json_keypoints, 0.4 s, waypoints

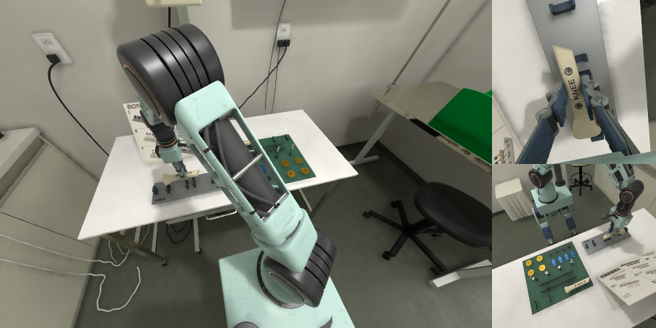R 477 268 851, -1 -1 -100, -100 1 1, 23. Base. Camera -5 116 1421, 62 -16 -76, -26 -97 0
{"arm": {"points": [478.2, 269.0, 971.0, 498.3, 268.1, 850.8, 455.4, 268.4, 851.3]}, "base": [0.0, 0.0, 0.000]}

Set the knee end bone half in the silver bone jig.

{"arm": {"points": [463.2, 310.3, 971.4, 473.2, 310.1, 851.4, 452.9, 310.2, 851.4]}, "base": [-0.1, -0.3, 0.000]}
